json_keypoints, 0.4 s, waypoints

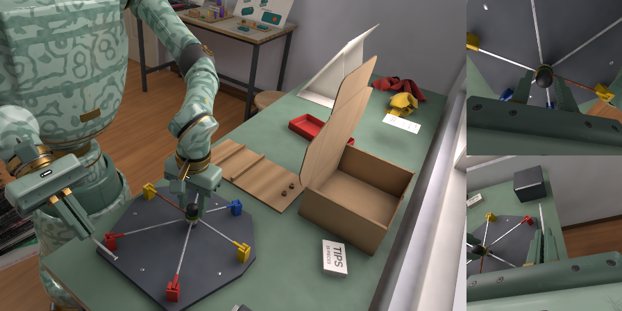R 495 -249 159, 82 0 -57, 0 -100 0, 3. L 541 -31 73, 1 1 -100, -99 -15 -1, 38. Base. Camera 863 -413 596, -42 68 -60, 81 58 9
{"right": {"points": [396.9, -249.2, 228.3, 495.2, -237.4, 159.5, 495.2, -260.1, 159.4]}, "left": {"points": [540.6, -32.0, 192.9, 512.9, -35.5, 72.7, 569.9, -26.7, 73.1]}, "base": [0.0, 0.0, 0.000]}

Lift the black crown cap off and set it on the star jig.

{"right": {"points": [396.9, -249.1, 228.3, 495.2, -238.7, 159.5, 495.2, -258.7, 159.4]}, "left": {"points": [540.2, -31.9, 192.4, 531.0, -32.5, 72.3, 550.8, -29.4, 72.5]}, "base": [-0.1, 0.2, 0.000]}
